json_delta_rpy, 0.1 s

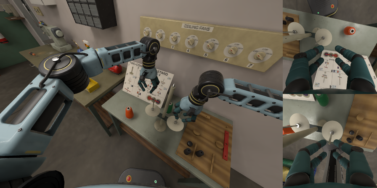R 387 -173 257, 5 10 -99, -34 -93 -11, 16, tips 18 -16 131, 19 17 131, -19 16 131, -19 -16 131. L 523 -3 303, -9 -4 -100, 34 94 -7, 26, tips 19 20 131, 19 -23 131, -19 -24 131, -19 23 131. Base. Camera 133 5 675, 68 6 -73, 8 -100 0

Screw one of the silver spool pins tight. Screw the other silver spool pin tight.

{"right": {"position": {"x": 0.5, "y": -3.4, "z": 0.1}, "rotation": {"roll": -0.7, "pitch": -0.9, "yaw": 9.8}, "grip": 0.14, "index": {"index_x": 0.0, "index_y": -1.1, "index_z": 0.1}}, "left": {"position": {"x": -3.2, "y": -7.4, "z": -9.7}, "rotation": {"roll": -0.3, "pitch": 0.2, "yaw": 7.2}, "grip": 0.18, "thumb": {"thumb_x": 0.0, "thumb_y": -2.3, "thumb_z": 0.0}}}
